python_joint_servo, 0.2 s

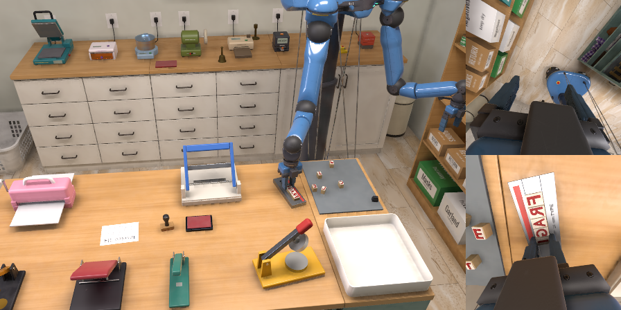R joints 44 19 80 0 -99 -39, 418 -546 38, 0 -1 -100, -9 -100 1, 25. L joints 26 11 102 0 -114 -26, 451 395 102, 0 0 -100, 0 -100 0, 94. Torso joints 796. Base. Camera 1581 -1397 1266, -72 36 -60, 44 90 0
right.servo_j([0.772, 0.331, 1.393, -0.005, -1.721, -0.681])
right.gripper.move(0.025)
left.servo_j([0.451, 0.194, 1.788, 0.000, -1.983, -0.451])
left.gripper.move(0.094)
torso.move(0.796)
base.move(0.000, 0.000, 0.000)

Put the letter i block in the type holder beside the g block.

right.servo_j([0.771, 0.335, 1.386, -0.006, -1.720, -0.681])
right.gripper.move(0.042)
left.servo_j([0.450, 0.196, 1.786, 0.000, -1.982, -0.450])
base.move(0.000, 0.000, 0.001)
